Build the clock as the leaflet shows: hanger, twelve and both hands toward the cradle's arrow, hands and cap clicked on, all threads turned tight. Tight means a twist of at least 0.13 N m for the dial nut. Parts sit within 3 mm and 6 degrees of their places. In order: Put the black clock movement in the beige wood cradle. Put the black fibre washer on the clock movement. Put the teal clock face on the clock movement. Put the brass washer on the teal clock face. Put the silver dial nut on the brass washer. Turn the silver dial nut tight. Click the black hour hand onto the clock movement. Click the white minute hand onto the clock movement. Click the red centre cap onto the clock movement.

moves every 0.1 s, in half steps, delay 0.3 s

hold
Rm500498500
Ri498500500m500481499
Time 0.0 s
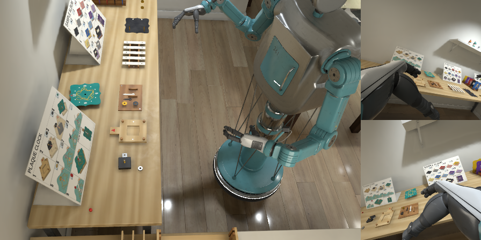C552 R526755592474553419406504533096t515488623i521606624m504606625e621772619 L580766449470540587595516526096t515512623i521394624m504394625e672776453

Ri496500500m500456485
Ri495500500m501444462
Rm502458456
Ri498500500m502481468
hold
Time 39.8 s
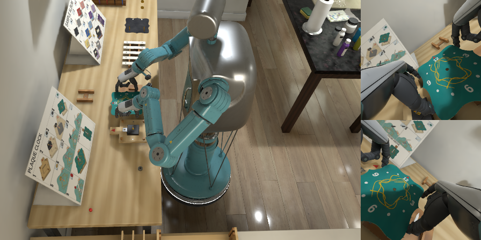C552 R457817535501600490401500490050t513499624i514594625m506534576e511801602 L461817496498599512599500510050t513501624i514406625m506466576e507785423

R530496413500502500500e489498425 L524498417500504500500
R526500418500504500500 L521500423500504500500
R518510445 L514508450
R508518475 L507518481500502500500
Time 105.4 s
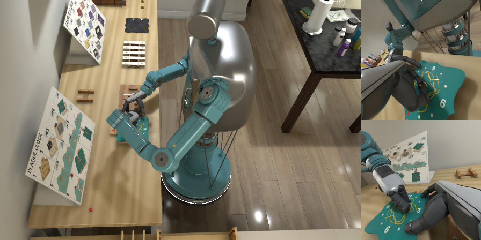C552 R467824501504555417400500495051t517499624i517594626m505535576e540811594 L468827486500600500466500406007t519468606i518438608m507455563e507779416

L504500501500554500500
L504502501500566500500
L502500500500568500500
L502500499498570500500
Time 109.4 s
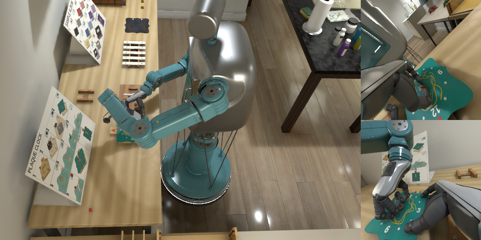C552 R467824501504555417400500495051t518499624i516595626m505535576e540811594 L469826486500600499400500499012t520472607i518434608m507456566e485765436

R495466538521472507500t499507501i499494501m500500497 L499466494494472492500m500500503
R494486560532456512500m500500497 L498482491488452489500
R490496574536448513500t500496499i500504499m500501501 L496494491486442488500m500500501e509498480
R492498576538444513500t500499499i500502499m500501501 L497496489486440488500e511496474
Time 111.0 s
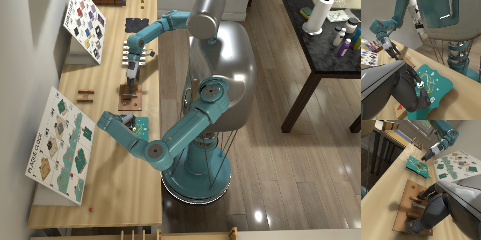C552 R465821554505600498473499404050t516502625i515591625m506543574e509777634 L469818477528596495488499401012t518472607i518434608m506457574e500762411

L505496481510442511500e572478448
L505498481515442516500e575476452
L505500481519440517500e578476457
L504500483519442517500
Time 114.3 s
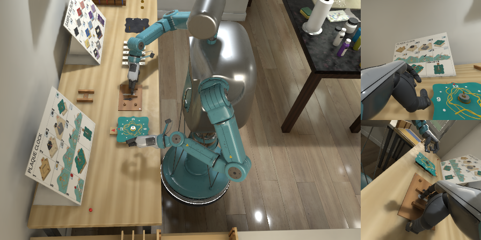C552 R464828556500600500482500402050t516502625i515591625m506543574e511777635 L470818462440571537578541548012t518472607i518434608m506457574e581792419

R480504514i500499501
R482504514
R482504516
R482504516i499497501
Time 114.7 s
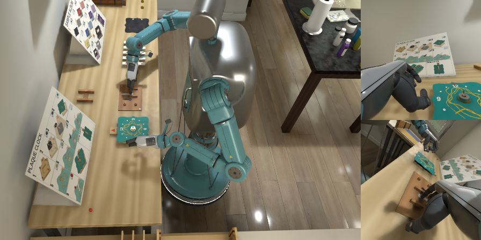C552 R461828558500600500482499402050t516502625i515593625m506543574e510777635 L470818462440571537578541548012t518472607i518434608m506457574e582792420

R480504514i499496500
R480504514i499495500
R480504516
R482504516i500496500
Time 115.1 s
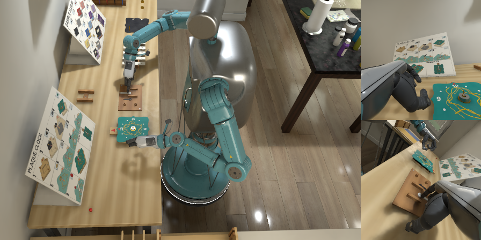C552 R458828560500600499482499402051t516502625i516594626m506543574e509776635 L470818462440571537578541548012t518472607i518434608m506457574e582792420

R482504514
R487500509
R495492505
R500476502
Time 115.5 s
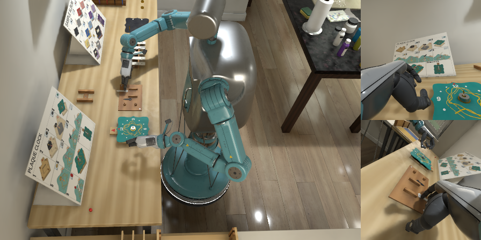C552 R454828563500600499482499402050t516502625i515592625m506543574e508776634 L470818462440571537578541548012t518472607i518434608m506457574e582792420

R500464500t499500500i500501500
R500474500i500502500
R500490500
hold
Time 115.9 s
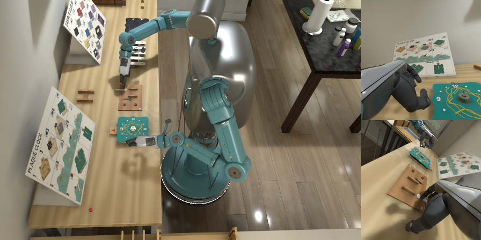C552 R452826564500600500482500402049t516502625i515589625m506543574e507775635 L470818462440571537578541548012t518472607i518434608m506457574e581792420

Ri500501500
R501498496
R508486483
R521474464
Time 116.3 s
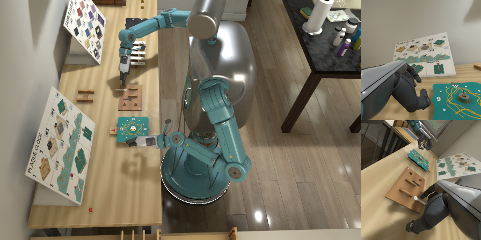C552 R452822564500600500482500402050t515502625i515591625m506543574e507774635 L470818462440571537578541548012t518472607i518434608m506457574e582792420

R537480433498502500500
R548496415
R536516437
R517528471
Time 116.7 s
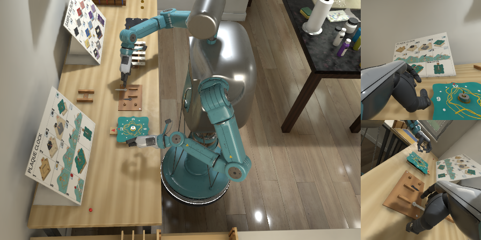C552 R455819558500600500482500402050t515502625i515591625m506543574e506774634 L470818462440571537578541548012t518472607i518434608m506457574e582792420

R504522493
hold
R500502500
hold
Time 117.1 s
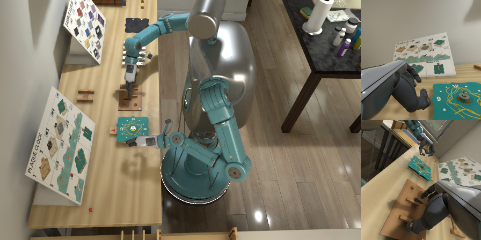C552 R461822547500600500481500402050t515502625i515591625m506543574e505779630 L470818462440571537578541548012t518472607i518434608m506457574e581792420

R500502500
R500512500
R500522500502500499500
R500524500
R500518500
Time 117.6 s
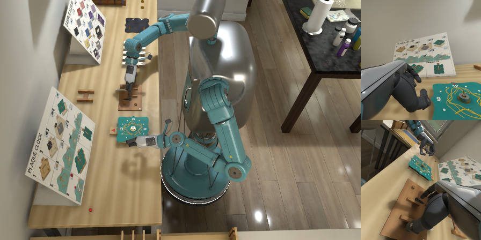C552 R461823547500600500481500402050t515502625i515591625m506543574e505779629 L470818462440571537578541548012t518472607i518434608m506457574e582792420

R500512500
R498508500
R492506498
R484504498500500500500
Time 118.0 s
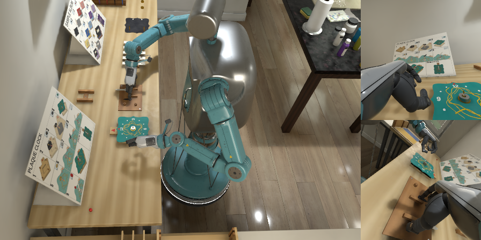C552 R461827547501600501481501402050t515502625i515591625m506543574e505781628 L470818462440571537578541548012t518472607i518434608m506457574e582792420

R477504501
R477504503
R477504501i500499500
R477504501
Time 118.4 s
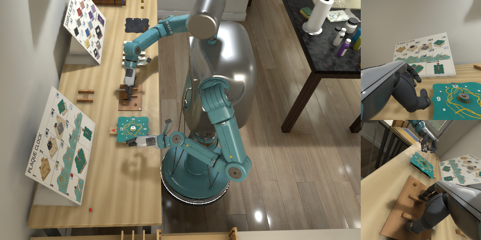C552 R460828547500600500481500402050t515502625i515592625m506543574e505781628 L470818462440571537578541548012t518472607i518434608m506457574e582792420

R477504501
R477504501
R485500501i499499500
R493492502
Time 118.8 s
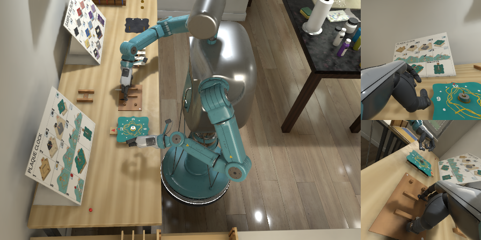C552 R455828547500600499481499402050t515502625i516592625m506543574e503781626 L470818462440571537578541548012t518472607i518434608m506457574e582792420

R498476501
R500464500
R500474500
R500490500
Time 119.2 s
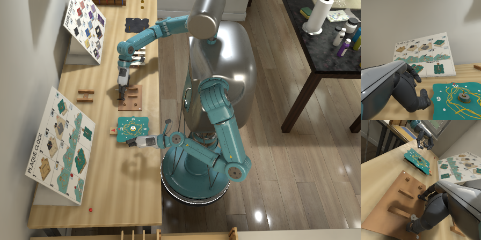C552 R452827547500600500481500402050t515502625i515591625m506543574e501781624 L470818462440571537578541548012t518472607i518434608m506457574e582792420

hold
hold
R498500483500502500500t500501500i500497497
R496500466500506500500t501504496i501491488
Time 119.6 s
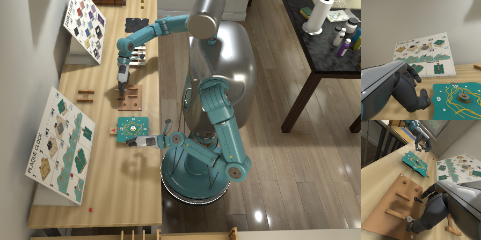C552 R452822547500600500481500402050t515502625i515591625m506543574e500779625 L470818462440571537578541548012t518472607i518434608m506457574e582792420

R496500458500508500500t501509490i501488483
R497502460500506500500t501512483i501490486
R499508471500504500500t500509485i501491493
R498514481t500510491i500497498
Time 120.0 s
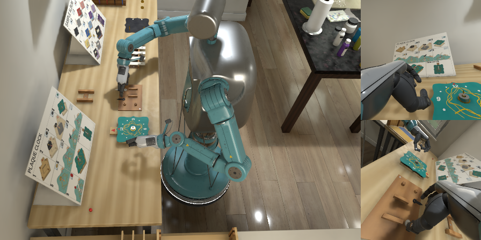C552 R452822543500600500479500402046t515504624i515586622m506543574e499780622 L470818462440571537578541548012t518472607i518434608m506457574e582792420

R499518487500502502500t500503497i501496500
R498516489500504502500t500504499i500497500
R499510494t501503500
Rt500500499i500499500
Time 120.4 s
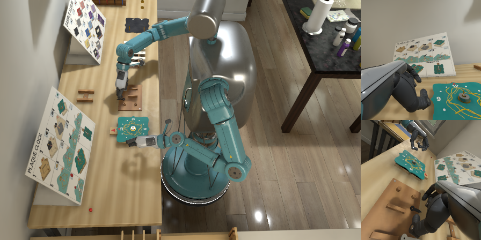C552 R451824537501600500476501403026t516517607i516574608m506543574e497782618 L470818462440571537578541548012t518472607i518434608m506457574e581792420

Rt500502499i500497499m500500498
Rt500502500i500500499m500501500
Rt500501500i500498499
Rt501502500i501496500m500500501
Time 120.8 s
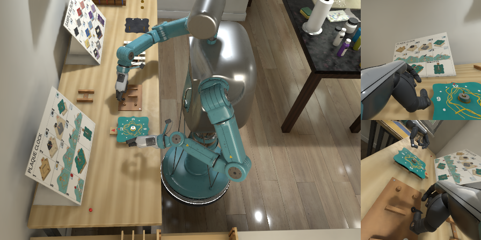C552 R451826535500600500474500403020t516521606i517570607m506543573e497783617 L470818462440571537578541548012t518472607i518434608m506457574e582792420

Rt501504500i500496501
hold
Rt501504500
Rt500501499i500498499m500500499
Rt500499500i500499500m500500501
Rt499499500m500500501
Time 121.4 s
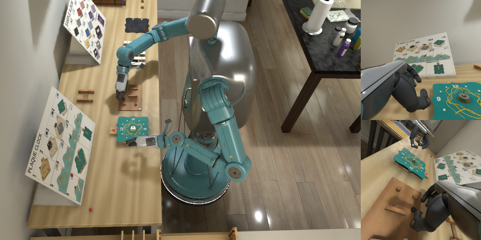C552 R451826535500600500474500403015t517525606i517566608m506543574e497783617 L470818462440571537578541548012t518472607i518434608m506457574e582792420

Rt500502500i500498499m500500499
Rt500500501i500500499m500501500
Rt500501500i500501500
Rm500500501
Rt500501500
R500502500
R500508500498500500500
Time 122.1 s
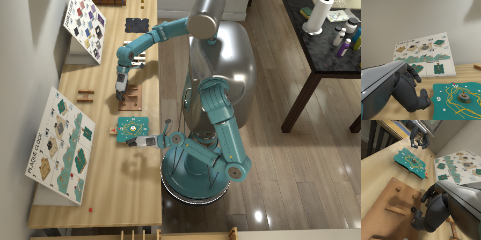C552 R451826535500600500474500403013t517527606i517566607m506544574e497783617 L470818462440571537578541548012t518472607i518434608m506457574e582792420

R502516500496500499500
R501522502
R500522502
R498518500
R500514498
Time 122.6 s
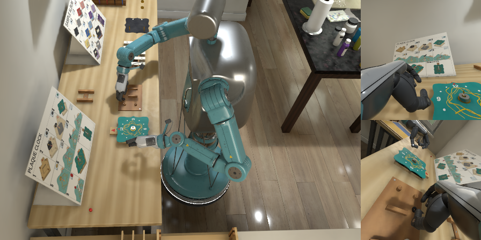C552 R451828535500600499474499403012t517528606i517566608m506544575e498784617 L470818462440571537578541548012t518472607i518434608m506457574e582792420

hold
hold
hold
R500502500
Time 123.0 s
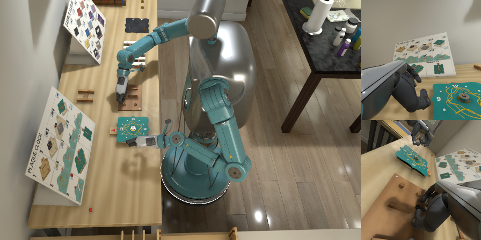C552 R451832535500600498474499403012t517528606i517566608m506544575e499785616 L470818462440571537578541548012t518472607i518434608m506457574e582792420

R500504500
R500506500501500502500
R500506500
R500504500
hold
